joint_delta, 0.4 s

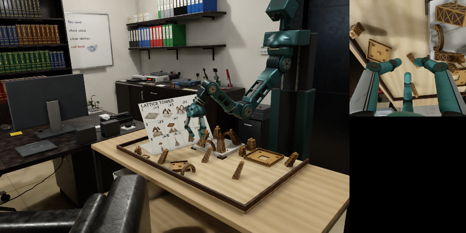R joints 14 42 90 -13 -96 -156, 599 -141 150, 4 8 -100, -74 67 3, 34, tips 0 -25 153, 22 13 153, -22 13 153. Torso joints 588. Base. Camera 1526 736 594, -64 -72 -26, -74 67 -4

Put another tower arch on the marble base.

R431564317483695543499i501500499m500500500 B500500500
